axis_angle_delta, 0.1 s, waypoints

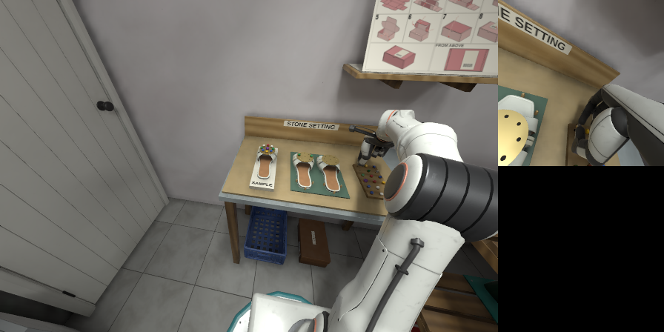R 737 -244 867, 0 0 -100, 92 -39 0, 0, tips 24 51 155, 27 78 157, 9 63 92, -14 58 82, -31 58 74. Base. Camera 26 171 1364, 76 14 -64, 18 -98 0

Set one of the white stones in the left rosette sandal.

position: -0.1 2.4 3.1; rotation: 0.47 -0.46 0.76 0.6; thumb: 0.0 0.5 -0.2; index: 0.0 -0.3 -0.2; middle: 0.0 0.1 0.0; ring: 0.0 -0.1 0.1; little: 0.0 0.0 0.0
base: 0.0 0.0 0.0
